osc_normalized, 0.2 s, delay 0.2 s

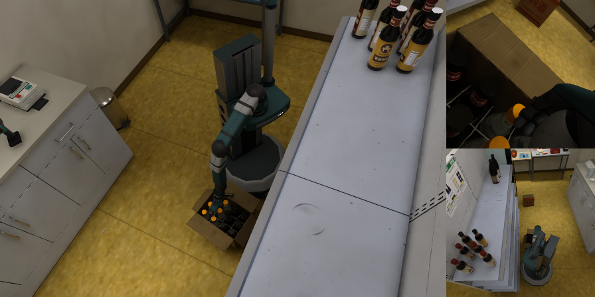R 240 -433 298, -5 14 -99, 35 -92 -15, 43, tips 15 18 125, 21 76 125, 4 76 125. Base. Camera 900 -599 2104, -49 21 -85, 53 84 -10

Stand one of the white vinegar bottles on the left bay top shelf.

[-0.007, 0.003, -0.112, -0.074, -0.018, -0.001, 0.10, 0.000, 0.000, 0.000, 0.000, 0.000, 0.000, 0.000, 0.000, 0.000, 0.000, 0.000, 0.000]
